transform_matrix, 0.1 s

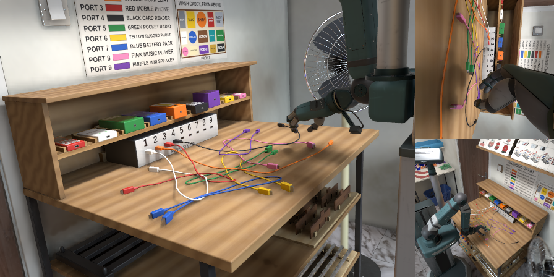R 165 453 850, 58 48 -66, -49 85 18, 26, tips 15 27 125, 24 67 126, 7 67 125. Base. Camera -838 7 1117, 75 61 -25, 61 -79 -8
matrix: -0.648 -0.495 0.579 0.165 -0.221 0.850 0.479 0.453 -0.729 0.182 -0.660 0.850; gripper: 0.026; thumb: 0.015 0.027 0.125; index: 0.024 0.067 0.126; middle: 0.007 0.067 0.125
base: 0.000 0.000 0.000

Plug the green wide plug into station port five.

matrix: -0.643 -0.496 0.584 0.161 -0.221 0.850 0.478 0.453 -0.734 0.179 -0.656 0.850; thumb: 0.015 0.026 0.125; index: 0.024 0.068 0.126
base: -0.027 0.000 0.000
